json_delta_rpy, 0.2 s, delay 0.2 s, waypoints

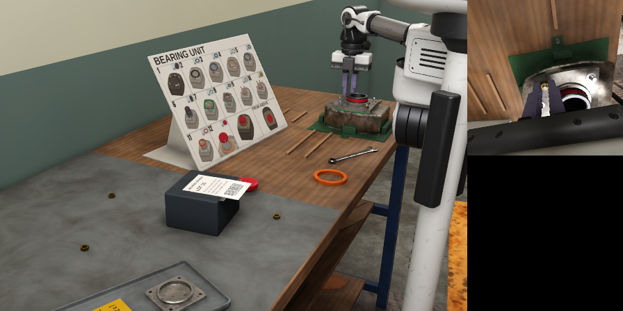R 732 -390 943, 0 0 -100, -91 -42 0, 12. Base. Camera -245 845 1360, 72 -58 -38, -63 -78 0

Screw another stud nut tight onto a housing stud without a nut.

{"arm": {"position": {"x": -0.2, "y": -0.3, "z": 0.7}, "rotation": {"roll": 0.0, "pitch": 0.0, "yaw": -0.8}, "grip": 0.20}, "base": {"forward": -0.1, "left": -0.2, "turn_left": 0.0}}
